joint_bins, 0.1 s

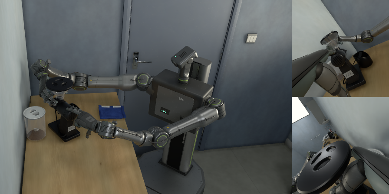R joints 52 69 62 117 -95 25, 642 -499 237, -22 86 -46, 97 21 -7, 96, tips 17 -1 148, 28 113 149, 7 113 149, -12 48 78, -25 46 71. L joints 83 -11 44 74 -76 -53, 674 -316 136, -9 -57 -82, 10 81 -58, 114, tips 18 13 147, 30 -166 121, 4 -173 130, -12 -48 79, -26 -46 71. Torso joints 508. Camera 1806 666 1300, -75 -39 -53, -52 85 10

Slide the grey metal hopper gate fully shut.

128 128 129 128 128 128 215 128 128 128 128 128 128 128 128 128 128 128 128 128 128 128 128 128 128 128 128 128 255 128 128 128 129 127 127 129 128 128 128 128 128 128 128 128 128
